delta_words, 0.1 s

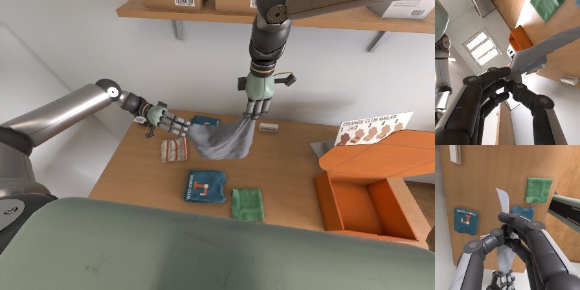R 119 355 355, 5 100 0, 11 -1 -99, 0, tips 0 -3 143, 23 -5 144, 0 10 150, -23 -5 144. L -123 437 355, 91 23 -35, 5 77 64, 0, tips 0 6 143, 23 -3 145, 0 -11 147, -23 -2 144. Base. Head 7 57. Camera 1633, 0 84 54, 100 0 0

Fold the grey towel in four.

R down 9 near 2 cw 2 tipleft 1t500506497m500485493r500501500 L left 4 down 1 away 2 tipaway 7 cw 4 tipleft 1t500495498i500500500m500507498r500500500 B500500500 E500500
